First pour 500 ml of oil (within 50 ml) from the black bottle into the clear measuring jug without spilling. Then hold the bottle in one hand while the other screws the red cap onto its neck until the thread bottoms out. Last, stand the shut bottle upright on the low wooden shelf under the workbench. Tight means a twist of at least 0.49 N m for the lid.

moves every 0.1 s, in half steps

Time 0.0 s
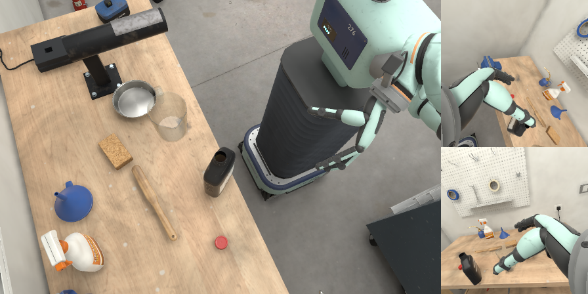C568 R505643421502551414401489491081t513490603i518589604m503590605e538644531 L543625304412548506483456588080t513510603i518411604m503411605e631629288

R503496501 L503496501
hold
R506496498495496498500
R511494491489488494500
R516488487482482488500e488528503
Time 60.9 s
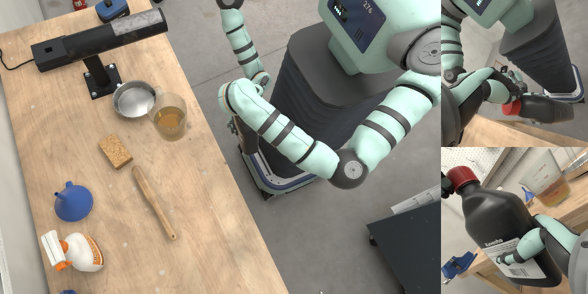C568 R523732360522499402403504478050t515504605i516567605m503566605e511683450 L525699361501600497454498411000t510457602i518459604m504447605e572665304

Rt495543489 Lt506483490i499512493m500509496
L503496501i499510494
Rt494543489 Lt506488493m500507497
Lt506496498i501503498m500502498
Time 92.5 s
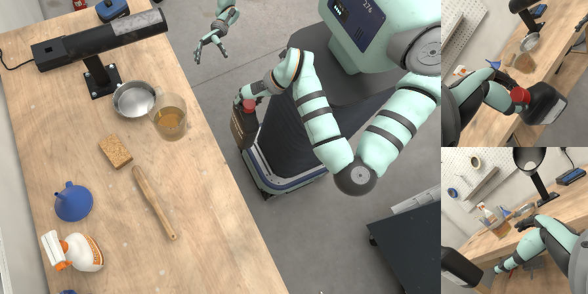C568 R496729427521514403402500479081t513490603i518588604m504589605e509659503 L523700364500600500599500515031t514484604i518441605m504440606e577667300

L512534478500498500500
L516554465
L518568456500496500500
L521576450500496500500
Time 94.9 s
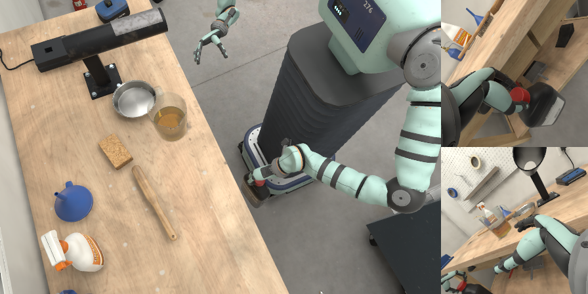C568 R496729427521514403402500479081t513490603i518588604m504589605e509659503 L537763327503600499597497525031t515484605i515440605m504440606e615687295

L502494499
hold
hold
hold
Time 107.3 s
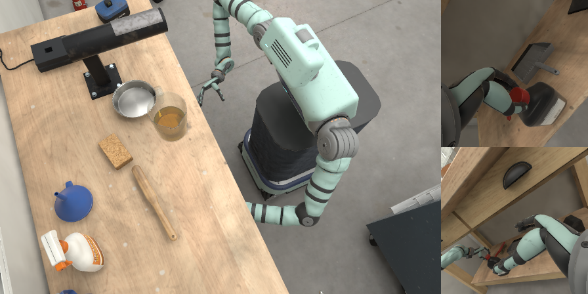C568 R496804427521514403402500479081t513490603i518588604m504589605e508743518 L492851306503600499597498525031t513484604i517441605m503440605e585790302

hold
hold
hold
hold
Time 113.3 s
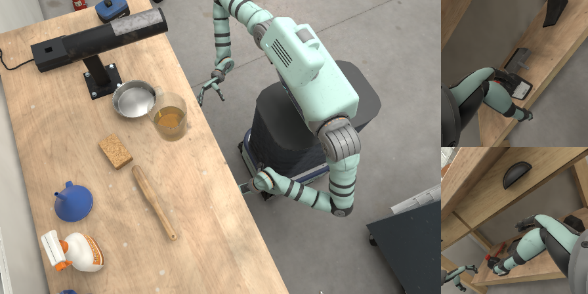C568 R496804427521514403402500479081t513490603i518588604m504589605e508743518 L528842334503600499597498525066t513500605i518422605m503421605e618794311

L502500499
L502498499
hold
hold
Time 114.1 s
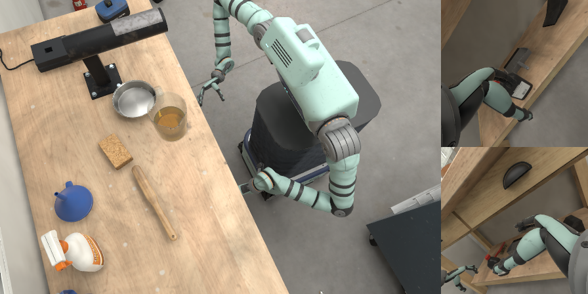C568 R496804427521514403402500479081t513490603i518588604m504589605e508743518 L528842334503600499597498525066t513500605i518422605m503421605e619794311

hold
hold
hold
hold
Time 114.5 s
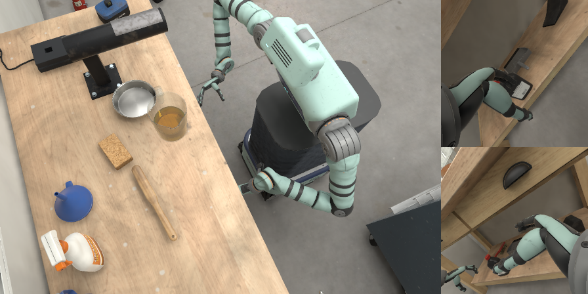C568 R496804427521514403402500479081t513490603i518588604m504589605e508743518 L528842334503600499597498525066t513500605i518422605m503421605e619794311

hold
hold
hold
hold
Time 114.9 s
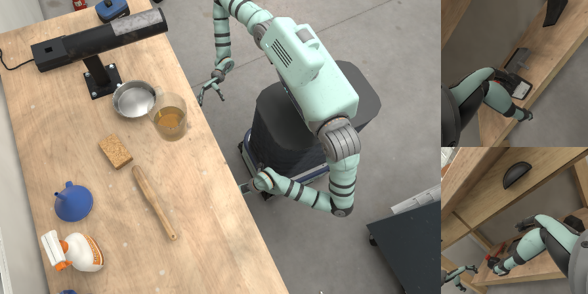C568 R496804427521514403402500479081t513490603i518588604m504589605e508743518 L528842334503600499597498525066t513500605i518422605m503421605e619794311

hold
hold
hold
hold
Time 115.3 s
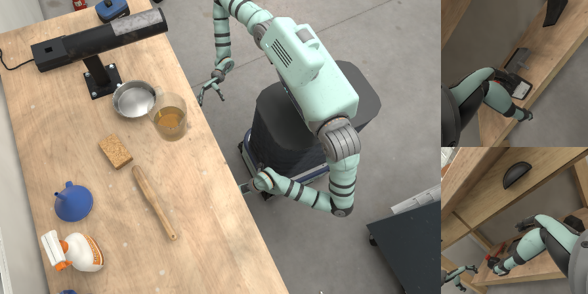C568 R496804427521514403402500479081t513490603i518588604m504589605e508743518 L528842334503600499597498525066t513500605i518422605m503421605e619794311

hold
hold
hold
hold
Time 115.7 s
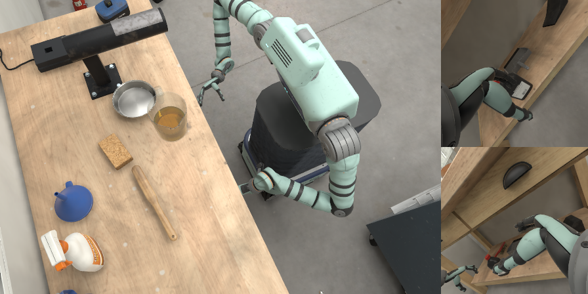C568 R496804427521514403402500479081t513490603i518588604m504589605e508743518 L528842334503600499597498525066t513500605i518422605m503421605e619794311

hold
hold
hold
hold
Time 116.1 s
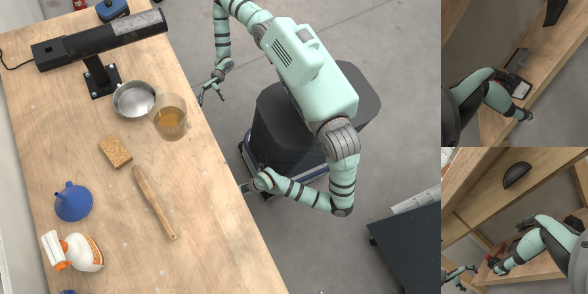C568 R496804427521514403402500479081t513490603i518588604m504589605e508743518 L528842334503600499597498525066t513500605i518422605m503421605e619794311

hold
hold
hold
hold
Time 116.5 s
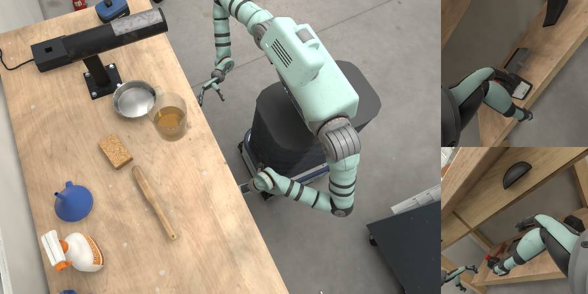C568 R496804427521514403402500479081t513490603i518588604m504589605e508743518 L528842334503600499597498525066t513500605i518422605m503421605e619794311

hold
hold
hold
hold
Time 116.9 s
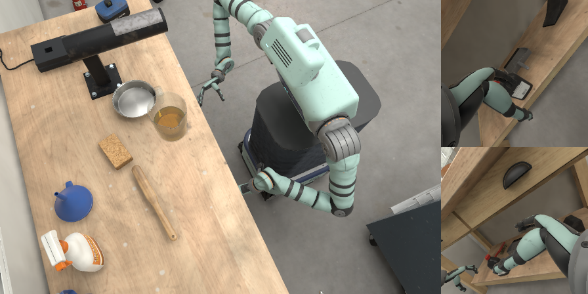C568 R496804427521514403402500479081t513490603i518588604m504589605e508743518 L528842334503600499597498525066t513500605i518422605m503421605e619794311

done
